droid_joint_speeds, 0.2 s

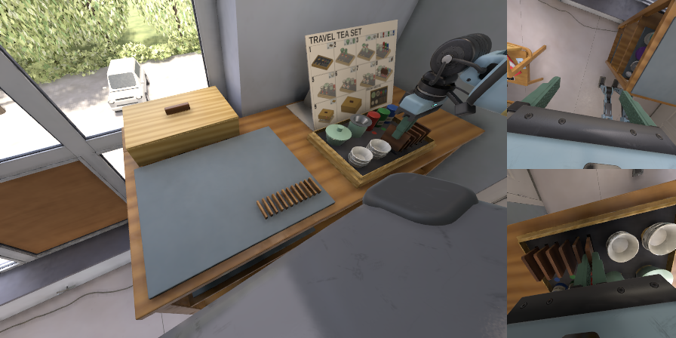R joints 119 100 -86 98 -90 93 1, 347 -626 85, -1 -1 -100, 6 100 -1, 5. L joints 9 126 37 101 125 -94 30, 445 380 293, 0 0 -100, 0 -100 0, 110. Torso joints 365. Base. Head -30 51. Camera 195 -38 440, 55 -32 -78, -50 -87 0

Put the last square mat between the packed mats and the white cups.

[-0.08, 0.00, -0.07, 0.01, -0.01, -0.14, 0.00, 1.00, 0.00, 0.00, 0.00, 0.00, 0.00, 0.00, 0.00, 0.00, 0.000, 0.000, 0.000, 0.00, 0.00, 0.00]
